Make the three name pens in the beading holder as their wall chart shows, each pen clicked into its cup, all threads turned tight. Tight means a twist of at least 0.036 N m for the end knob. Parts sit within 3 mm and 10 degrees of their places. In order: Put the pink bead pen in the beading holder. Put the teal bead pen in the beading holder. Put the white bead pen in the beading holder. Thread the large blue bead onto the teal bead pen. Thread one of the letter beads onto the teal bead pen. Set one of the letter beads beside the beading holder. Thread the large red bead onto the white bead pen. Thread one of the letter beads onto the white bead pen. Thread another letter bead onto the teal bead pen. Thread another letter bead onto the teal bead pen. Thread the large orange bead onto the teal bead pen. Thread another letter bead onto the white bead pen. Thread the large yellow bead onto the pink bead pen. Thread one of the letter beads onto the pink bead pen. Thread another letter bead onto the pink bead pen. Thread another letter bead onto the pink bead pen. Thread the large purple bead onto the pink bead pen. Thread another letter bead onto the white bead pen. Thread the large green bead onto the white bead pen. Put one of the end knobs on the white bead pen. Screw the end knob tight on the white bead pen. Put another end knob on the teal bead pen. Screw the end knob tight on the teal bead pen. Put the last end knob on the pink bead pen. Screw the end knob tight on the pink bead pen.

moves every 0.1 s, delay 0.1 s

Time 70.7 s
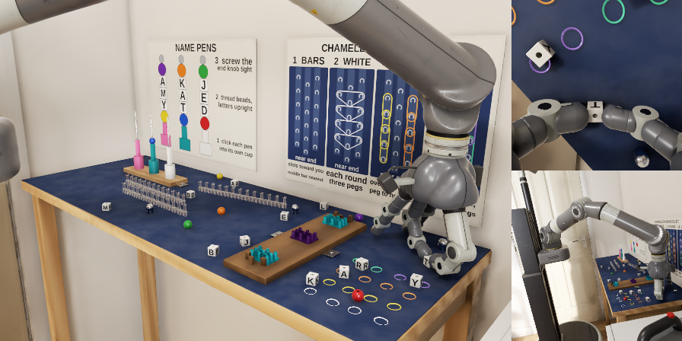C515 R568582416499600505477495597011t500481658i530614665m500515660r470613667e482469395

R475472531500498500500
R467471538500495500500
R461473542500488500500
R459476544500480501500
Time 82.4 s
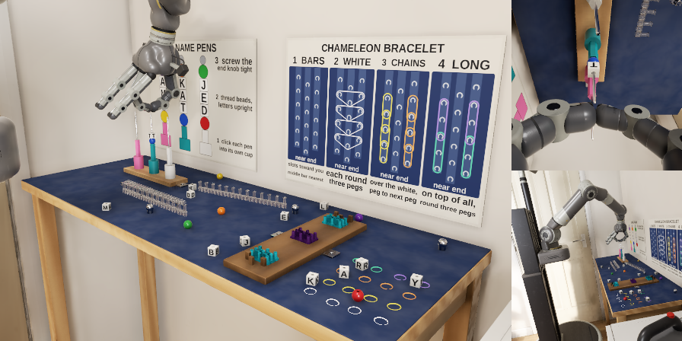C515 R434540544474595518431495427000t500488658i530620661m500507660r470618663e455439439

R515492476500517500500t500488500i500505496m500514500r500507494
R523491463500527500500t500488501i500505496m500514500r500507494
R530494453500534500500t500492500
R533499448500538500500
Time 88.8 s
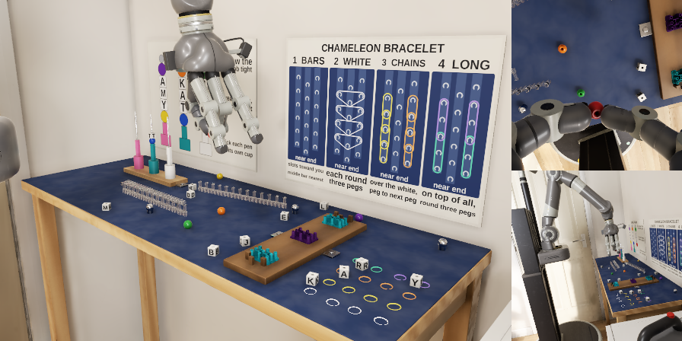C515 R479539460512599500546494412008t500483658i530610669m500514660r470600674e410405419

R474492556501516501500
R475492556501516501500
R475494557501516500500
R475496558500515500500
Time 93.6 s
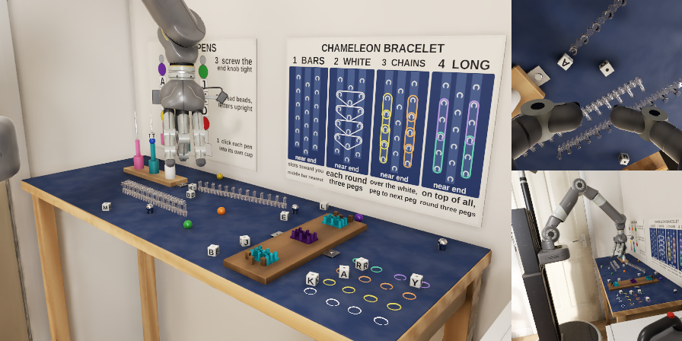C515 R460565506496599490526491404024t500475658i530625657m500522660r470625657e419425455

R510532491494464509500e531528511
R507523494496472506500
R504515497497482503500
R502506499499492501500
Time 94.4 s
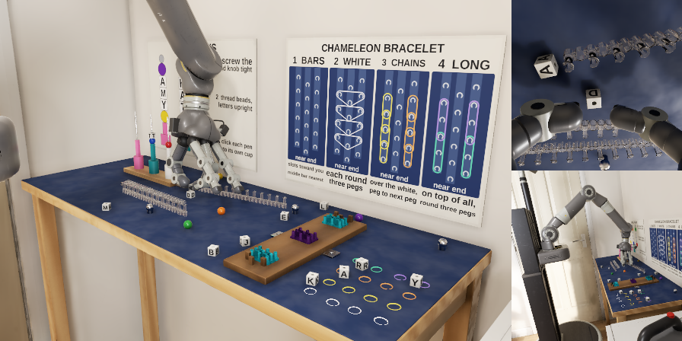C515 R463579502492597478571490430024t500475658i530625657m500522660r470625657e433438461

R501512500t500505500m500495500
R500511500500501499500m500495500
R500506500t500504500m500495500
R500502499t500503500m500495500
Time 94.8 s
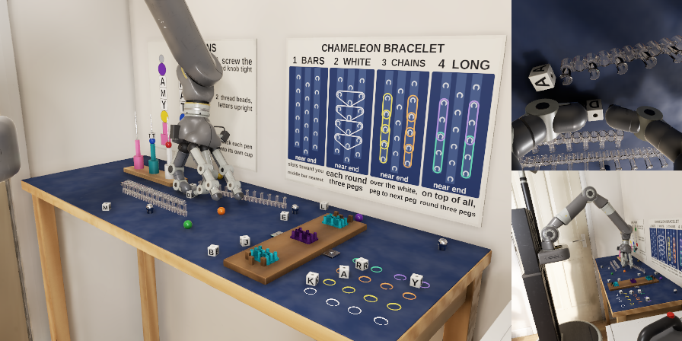C515 R464583502493597478570489430015t500480658i530625657m500517660r470625657e434441463

Rt500503500m500495500
R500500500t500499500i500499501m500498499r500499501
Rt500500499i500494505m500498498r500494505
Ri500493506r500493506
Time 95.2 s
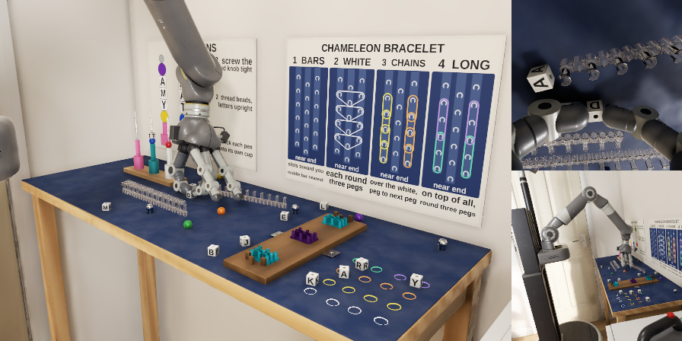C515 R464583502493597478570489430011t500480658i530624657m500515661r470624657e434441463

Rt500503499i500493506m500496499r500492506
R500497500i500493505r500493506
R500492501500502500500m500497499r500493505
R498481504500510500500
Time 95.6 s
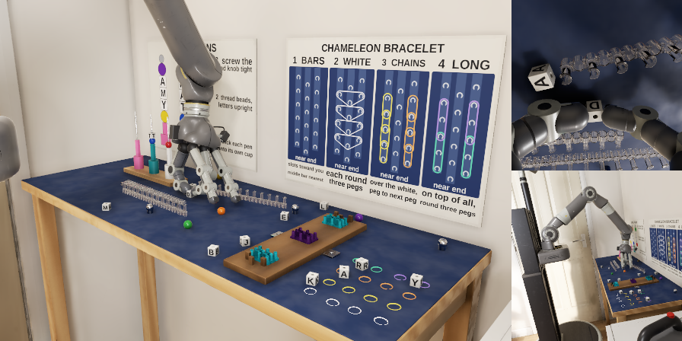C515 R464582502493597478570489429011t500481658i530615665m500514661r470616664e434441463

R496470508500519500500i500497502r500498501
R492459515500530500500i500497502m500496498r500499501
R489453520500539501500
R486450525500545501500e486482489
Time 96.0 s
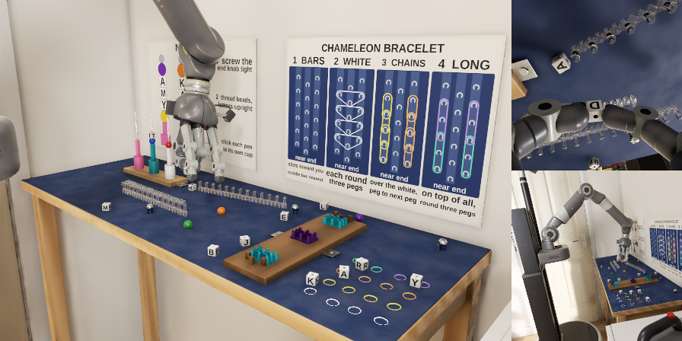C515 R461567507486597483540489409011t500481658i530612667m500515661r470612667e430435460

R484451529500547501500
R482455532500547501500
R480460535500545501500
R481470533500540500500
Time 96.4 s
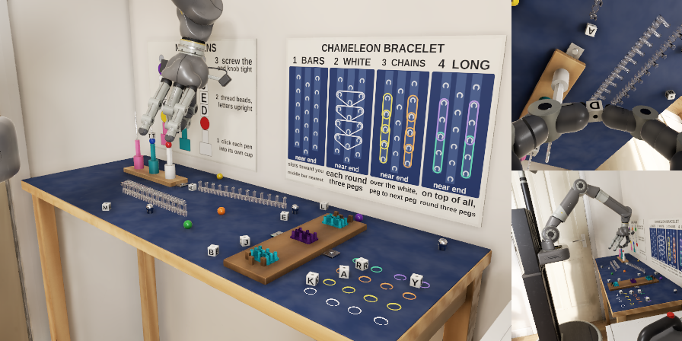C515 R453547520477597497470490405011t500481658i530611667m500515661r470611668e422426455

R484482528500533500500
R489493519500521501500
R494500510500511501500
R498502504
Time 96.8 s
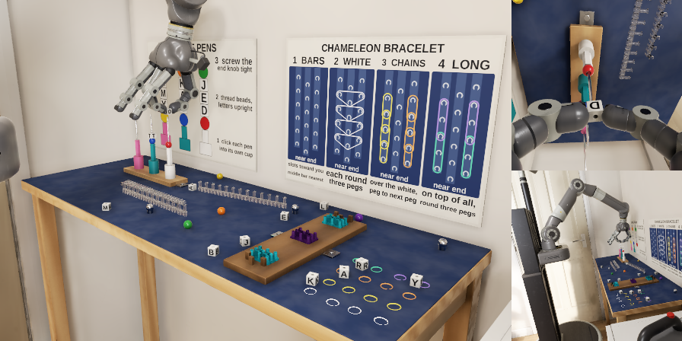C515 R447540531478597506433489426011t500481658i530611667m500515661r470611668e414424456

hold
hold
hold
R500500500499501500500t500503499i500497502m500494497r500499501
R500500500497502500500i500493505r500496502
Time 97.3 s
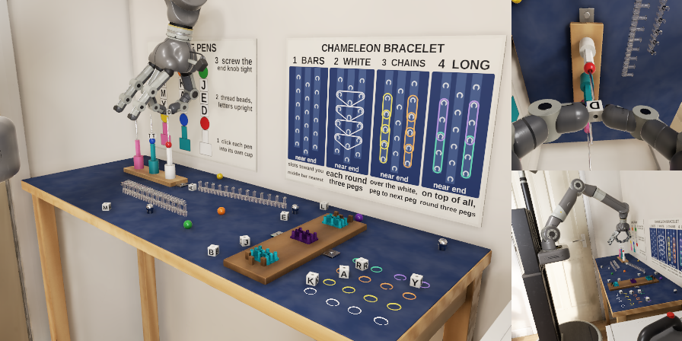C515 R446540532478597507432489428011t500481658i530611667m500515661r470611668e413424456

R500502500t500504498i500492505m500493496r500495503
R500505500i500492505r500495503
R500511500i500494503r500493504
R500517500i500495503
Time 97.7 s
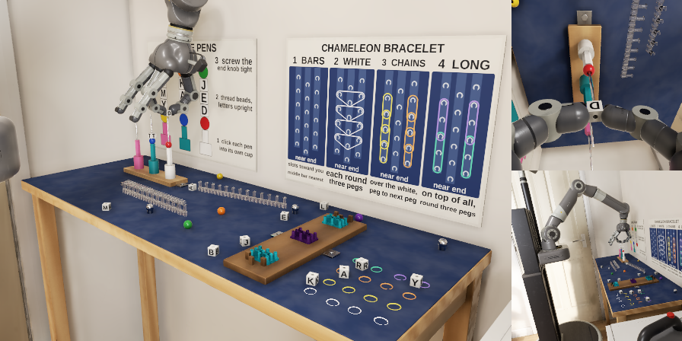C515 R446541532478597504430487429010t500481658i530603672m500514660r470606671e413425458

R500525500
R500530499i500496502r500496502e508510508
R500526500i500498501r500496502
R500518500
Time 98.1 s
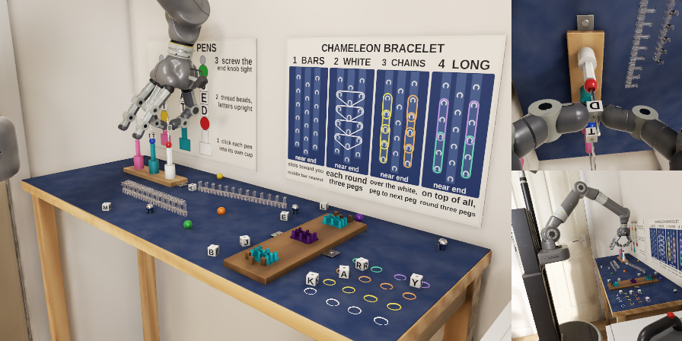C515 R446552532478597504431487429010t500481658i530598675m500514660r470600674e415429461

R500509500i500499500r500497501
hold
hold
Ri500498500r500498500
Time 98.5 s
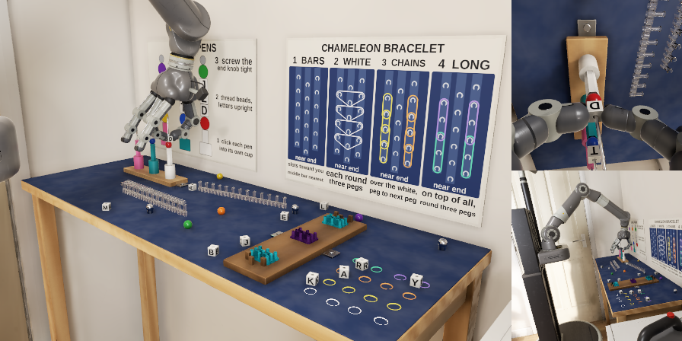C515 R446557532478597504431487429010t500481658i530596676m500514660r470596676e417431463

Rt500503499i500499500m500495498r500499500
Rt500501499m500498499
R500501500t500499500i500502500m500501500r500502500
Rt500498500m500502500
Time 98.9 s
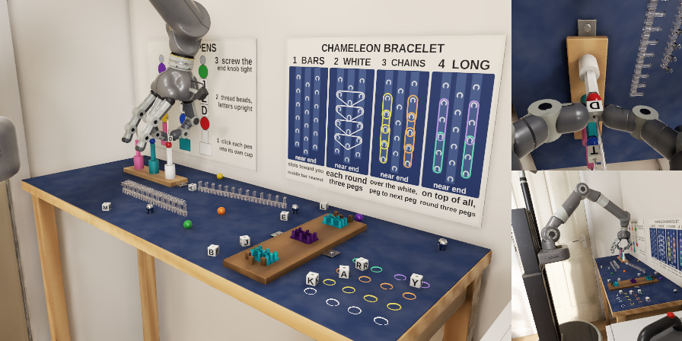C515 R446557532478597504431487429010t500481658i530595676m500515660r470595676e417431463

R500499500t500496500m500503500
R499493500500498500500t500495500m500504499
R499486500500494500500t500495500i500513492m500507500r500513492
R498477500500484499500t500497500i500517490m500505500r500517490
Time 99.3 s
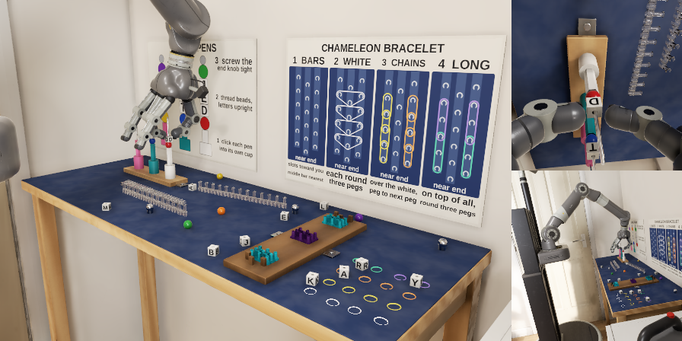C515 R446555532478597504432487427018t500477658i530597676m500518660r470597676e416431463

R498469501499474499500t500499500i500516490r500518489
R497463500499464498500i500515489r500517488
R496463499499456498500i500512491r500512491
R494463496499453498500i500509493
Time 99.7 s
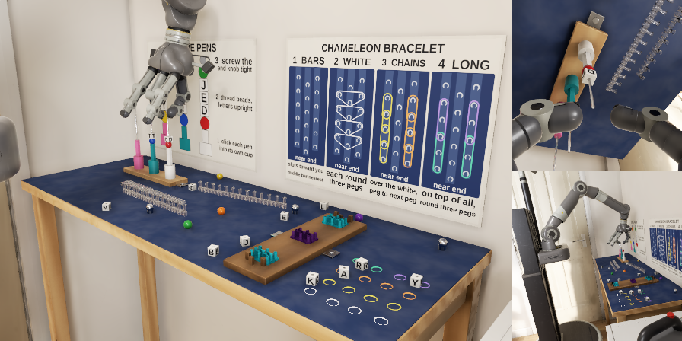C515 R445541532481598494471489405024t500475658i530617663m500522660r470619662e415428460

R495466493500453497500i500505496r500503497
R496476486500453497500r500501499
R497487480500453498500r500501499
R499504477501453498500r500504496e498486480
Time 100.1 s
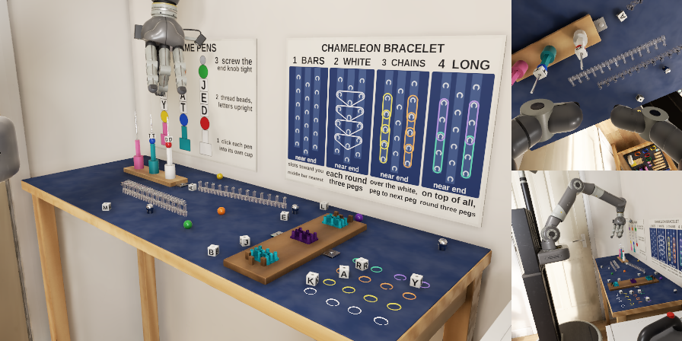C515 R443528527493599485541489409024t500475658i530624657m500522660r470622660e412422455

R502518477501453498500r500504497
R504527479501454498500
R505531484502454499500r500502498
R507534486503453500500
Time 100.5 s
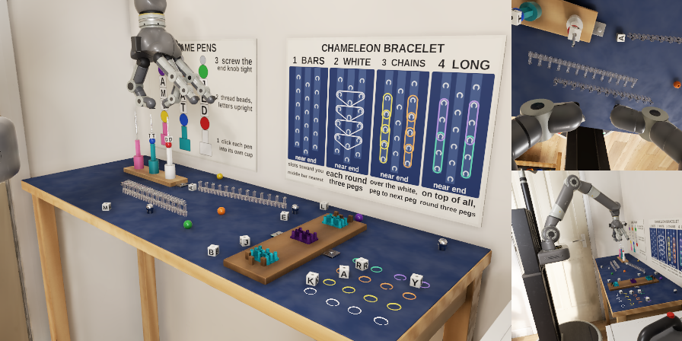C515 R445537517507599487591489460024t500475658i530624657m500522660r470624657e412417447

R509535488503454500500
R510535490503454500500
R511534493503454501500
R513534495502454502500e531510496
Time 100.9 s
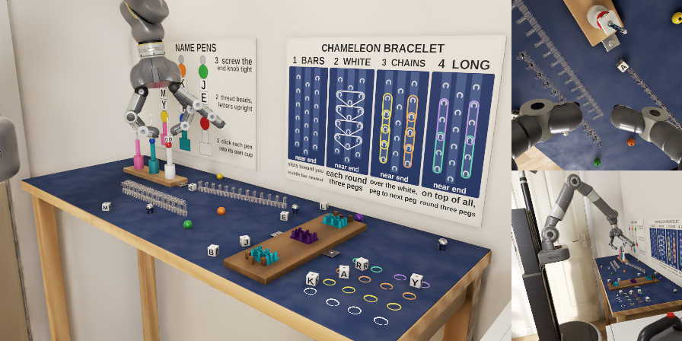C515 R449553513512599498595490530024t500475658i530624657m500522660r470625657e417417445

R516534497502454502500
R518534500503454502500
R518533502502455502500
R518530505501457502500
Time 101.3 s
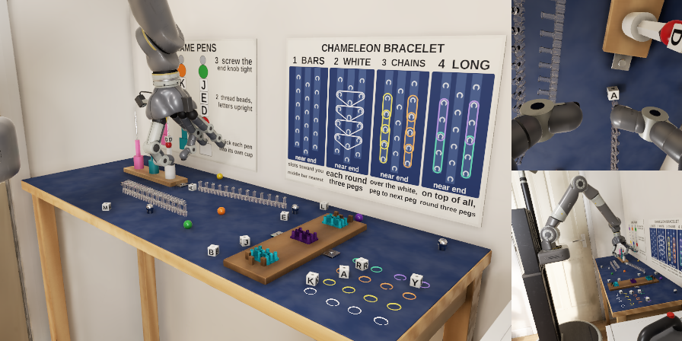C515 R456568513506600507551490585024t500475658i530624657m500522660r470625657e432424444

R518526507501462501500
R514519506501473500500
R508512504501484500500
R503505502501492500500
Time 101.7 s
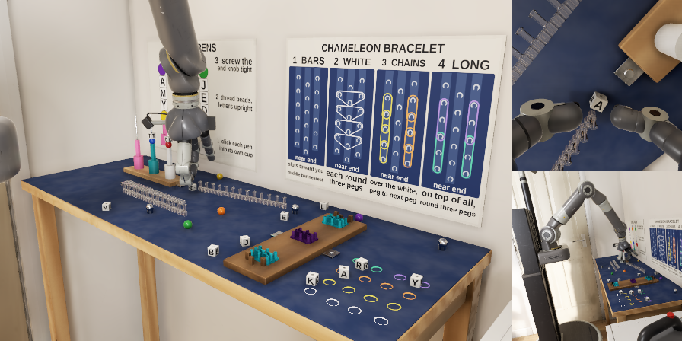C515 R462578516500600510504490599024t500475658i530624657m500522660r470625657e447435444

R502501500500498500500
hold
hold
R499499501
R499499501501501500500
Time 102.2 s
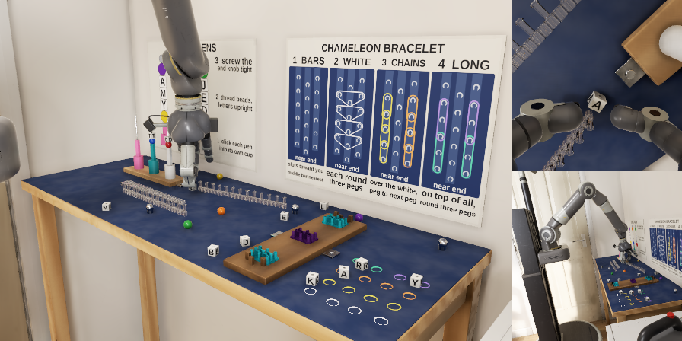C515 R463579516500600510500490600024t500475658i530624657m500522660r470625657e449437444

R500499501501502500500
R500500501500502500500
R500501502
R500502501500501500500
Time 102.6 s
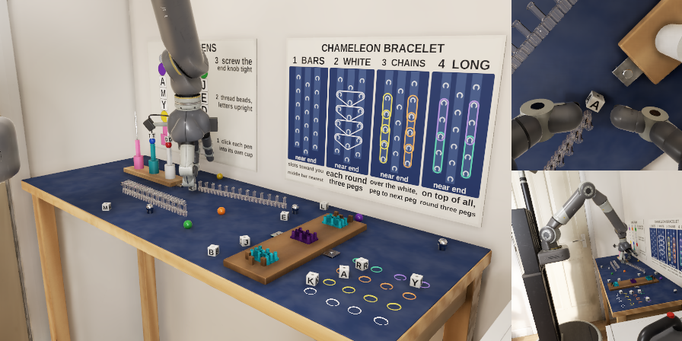C515 R462578516500599510502490599024t500475658i530624657m500522660r470625657e449437444

R500501500
hold
hold
R500507500t500505500m500495500
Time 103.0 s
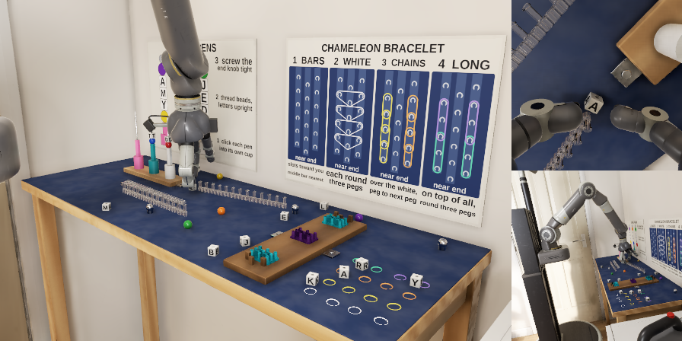C515 R462579517500599510503490599024t500475658i530624657m500522660r470625657e449437444

R500512500
R500511500m500495500
R500506500t500503500m500495500
Rt500503500m500495500
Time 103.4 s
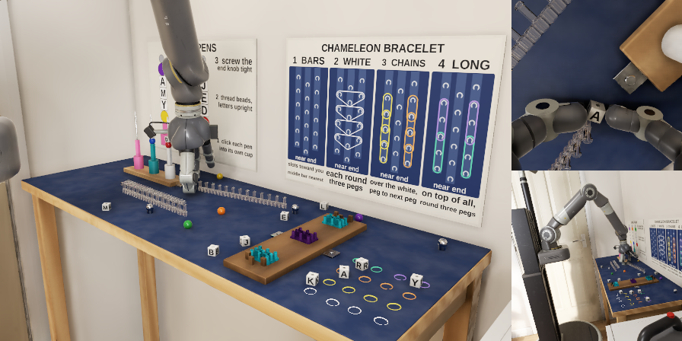C515 R462583517500599510503490599015t500480658i530624657m500517660r470625657e450439446

Rt500503500m500495500
Rt500499500m500498499
Rt500501498i500497503m500496497r500495505
Ri500494505r500493506
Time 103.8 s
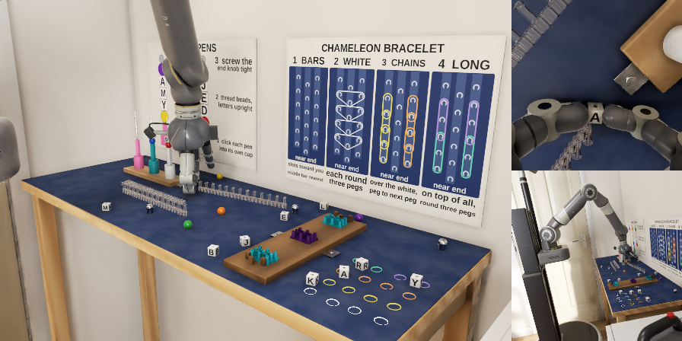C515 R462583517500599510503490599012t500480658i530624657m500515661r470625657e450439446

Rt500503499i500493506m500496498r500493506
Ri500493506r500492506
Ri500493505r500493505
R500496500i500496503r500493505
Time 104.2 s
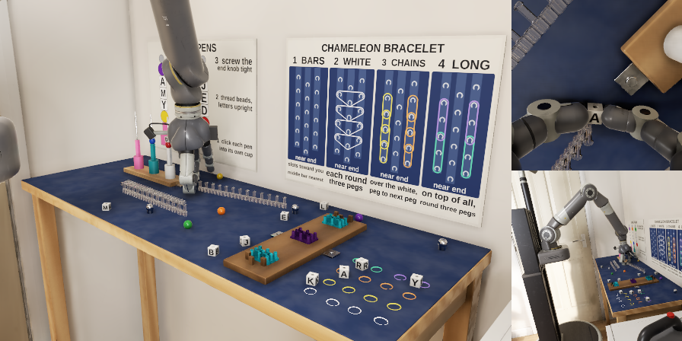C515 R462583517500599510503490599011t500481658i530617664m500514660r470616664e450439446

R500491500r500493504
R502479499i500496502r500494504
R503466498e496482481
R503452498i500496502r500497502
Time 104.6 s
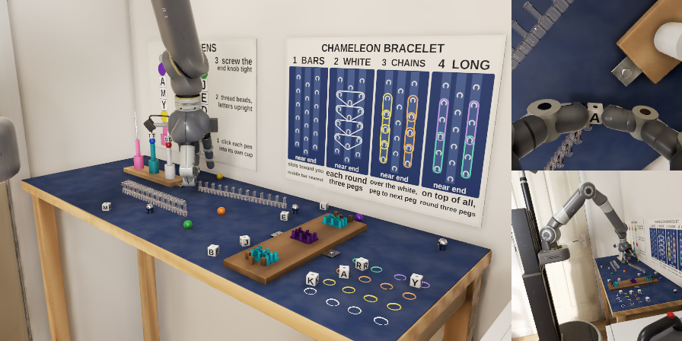C515 R463577516500599510503489599010t500481658i530611668m500514660r470608669e449437444

R503444497500499500500i500495503
R498440496500498500500
R491440495500497500500
R480445495499493501500
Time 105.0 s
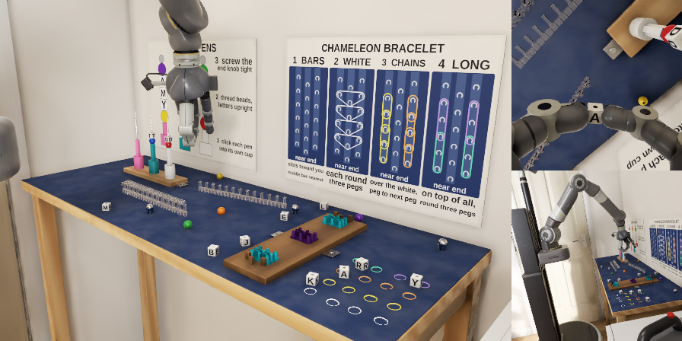C515 R463552515501599511501489599010t500481658i530606670m500514660r470606671e443425433

R470454495499490501500
R459470495499487501500
R450487495499484501500
R448508495499484501500
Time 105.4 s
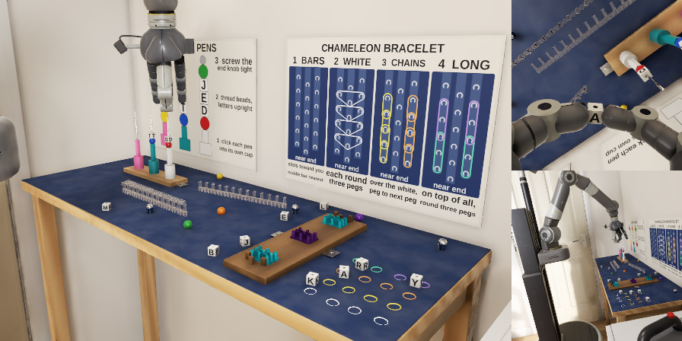C515 R448535512499599511484489598010t500481658i530605671m500514660r470606671e431414424

R451525496500484500500e499502506
R457538497500484500500
R463546497500486501500
R470552498500490501500
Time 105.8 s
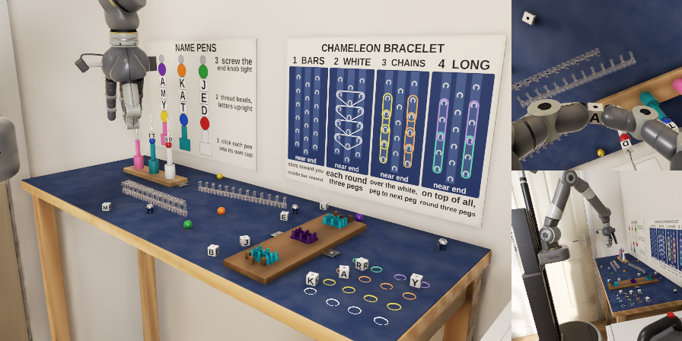C515 R428547510497599510460490591010t500481658i530605671m500514660r470606671e429414426

R476554498500493501500
R482553498
R487549498501499500500
R491540499
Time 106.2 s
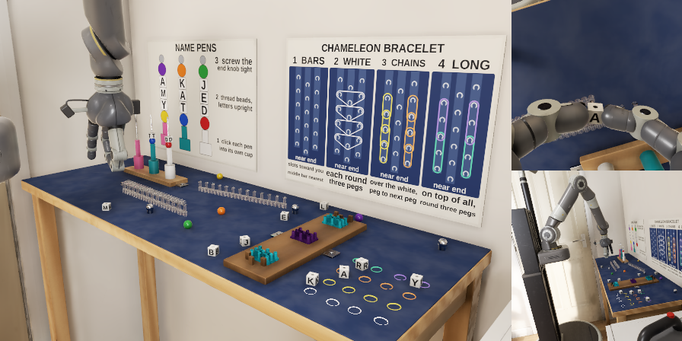C515 R418571509494599509452490587010t500481658i530605671m500514660r470606671e433423441

R496529500
R499518500
R500509499
R500503500
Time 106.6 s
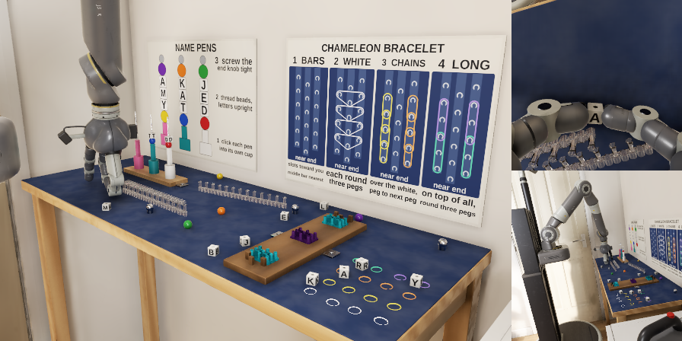C515 R416583509495599509452489587010t500481658i530605671m500514660r470606671e433430451

hold
hold
hold
Rt500502499m500497499
R500501500t500501500m500499500
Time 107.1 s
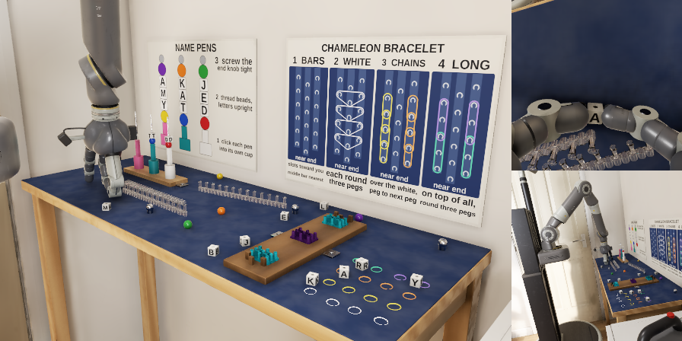C515 R416583509495599510452489587010t500481658i530605671m500514660r470606671e432430452

Rt500499500m500501500
Rt500498500m500502500
Rt500496500m500503499
R500500500500500499500t500495500m500504499
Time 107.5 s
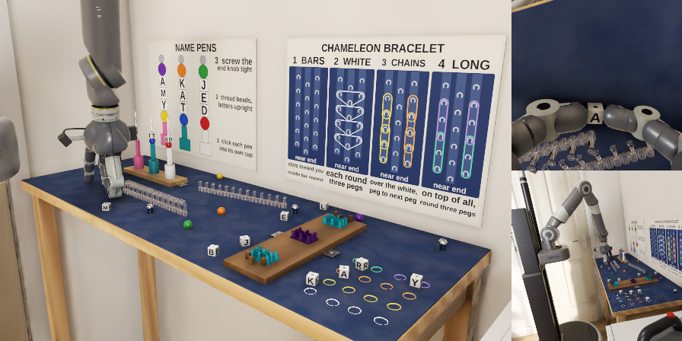C515 R416583509495599510452489587014t500480658i530605671m500516660r470606671e432430452

R500497499501500497500i500509494m500506500r500509494
R499494499503500495500i500514491r500514490
R500494499504500493500i500514490r500515489e472487503
R500495500504500492500i500510492r500511492e468488505
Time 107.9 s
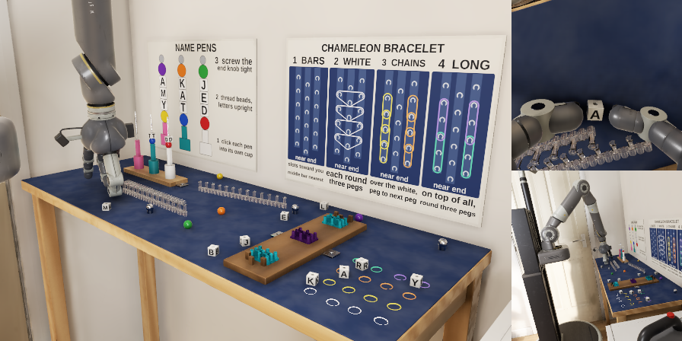C515 R416582509500599513452489587023t500476658i530616664m500522660r470615664e427428453

R500495500504500491500i500505495r500506495e463489507
R499495500504500491500i500503497r500503497
R498495499504500492500
R499496500504500492500i500503497r500502499e456495506
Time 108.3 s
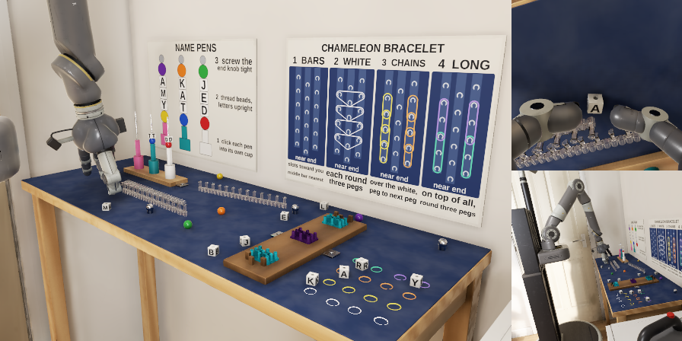C515 R416580509512597519451489586024t500475658i530617664m500522660r470623658e412423455

R500498500504500492500e458498507
R500498500503500492500e461500506
R499499499503500492500i500506495
R500499500504500493500e484502503
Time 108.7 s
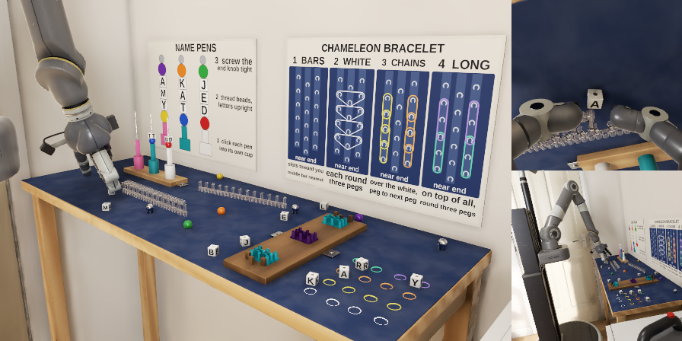C515 R416579509523594524449490585024t500475658i530615665m500522660r470625657e394421457

R500499500504500493500
R500499500504501492500i500505496
R499501501504500492500i500505496
R499503500504500492500i500505496
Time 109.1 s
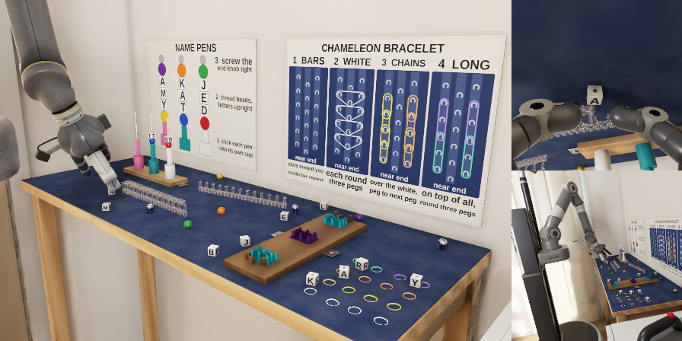C515 R416578509533590530448490585024t500475658i530619662m500522660r470625657e390422458

R499502500503500494500i500504496
Ri500503497
hold
hold
